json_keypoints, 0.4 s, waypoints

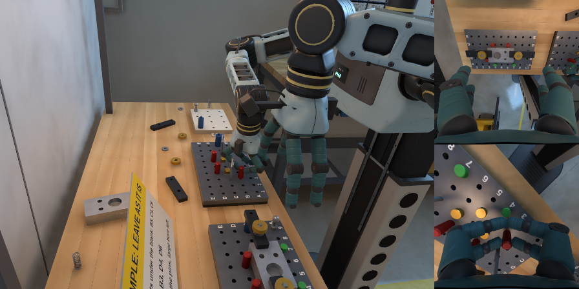R 359 0 41, -10 -10 -99, -69 72 0, 0, tips 19 -6 108, 19 7 108, -19 14 109, -19 -14 109. L 401 301 251, 0 0 -100, 0 -100 0, 112, tips 19 66 131, 19 -66 131, -19 -66 131, -19 66 131. Base. Camera 605 666 516, -20 -84 -50, -98 18 9
{"right": {"points": [371.3, 11.4, 159.6, 366.2, -7.3, 40.8, 352.4, 7.1, 40.8], "thumb": [18.6, -6.4, 108.3], "index": [18.6, 7.4, 108.1], "middle": [-18.6, 14.3, 108.8], "ring": [-18.6, -14.1, 109.1]}, "left": {"points": [401.7, 301.2, 370.7, 401.6, 235.2, 250.8, 401.4, 366.9, 250.6], "thumb": [18.6, 66.1, 131.0], "index": [18.6, -66.1, 131.0], "middle": [-18.6, -66.1, 131.0], "ring": [-18.6, 66.1, 131.0]}, "base": [0.0, 0.0, 0.000]}

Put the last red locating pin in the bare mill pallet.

{"right": {"points": [370.8, 11.1, 154.2, 368.7, -10.7, 35.3, 348.8, 10.1, 35.3], "thumb": [18.6, -14.4, 109.3], "index": [18.6, 14.4, 109.1], "middle": [-18.6, 16.3, 108.8], "ring": [-18.6, -16.1, 109.1]}, "left": {"points": [401.7, 300.9, 370.7, 401.6, 235.0, 250.7, 401.4, 366.7, 250.7]}}
